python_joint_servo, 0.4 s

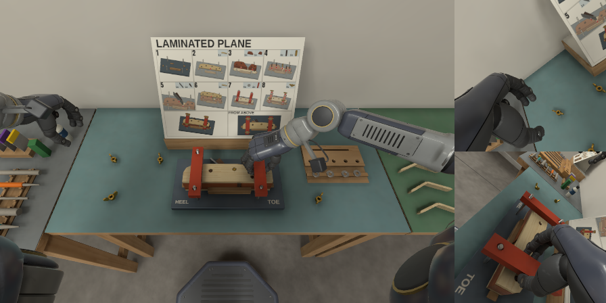R joints 51 76 -105 98 106 -51 -55, 402 -89 110, -1 4 -100, -2 100 4, 27, tips 15 24 125, 24 66 126, 6 66 125, -10 42 56, -22 42 51. L joints 89 63 -68 113 63 -83 12, 430 377 242, 0 0 -100, -100 1 0, 43, tips 15 -18 125, 24 -75 126, 6 -76 125, -10 -40 66, -21 -39 59. Torso joints 679. Base. Head 0 57. Camera 103 1 666, 54 0 -84, 0 -100 0
right.servo_j([0.895, 1.327, -1.833, 1.717, 1.848, -0.888, -0.954])
right.gripper.move(0.027)
right.move_thumb(0.015, 0.024, 0.125)
right.move_index(0.024, 0.066, 0.126)
right.move_middle(0.006, 0.066, 0.125)
right.move_ring(-0.010, 0.042, 0.056)
right.move_little(-0.022, 0.042, 0.051)
left.servo_j([1.547, 1.106, -1.181, 1.976, 1.099, -1.448, 0.215])
left.gripper.move(0.043)
left.move_thumb(0.015, -0.018, 0.125)
left.move_index(0.024, -0.075, 0.126)
left.move_middle(0.006, -0.076, 0.125)
left.move_ring(-0.010, -0.040, 0.066)
left.move_little(-0.021, -0.039, 0.059)
torso.move(0.679)
base.move(0.000, 0.000, 0.000)
head.move(0.002, 0.999)

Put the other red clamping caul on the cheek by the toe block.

right.servo_j([0.897, 1.307, -1.847, 1.707, 1.834, -0.879, -0.966])
right.gripper.move(0.012)
right.move_thumb(0.015, 0.028, 0.124)
right.move_index(0.023, 0.063, 0.125)
right.move_middle(0.006, 0.064, 0.125)
right.move_ring(-0.011, 0.043, 0.056)
left.move_index(0.024, -0.075, 0.125)
left.move_middle(0.006, -0.075, 0.125)
left.move_little(-0.021, -0.039, 0.058)
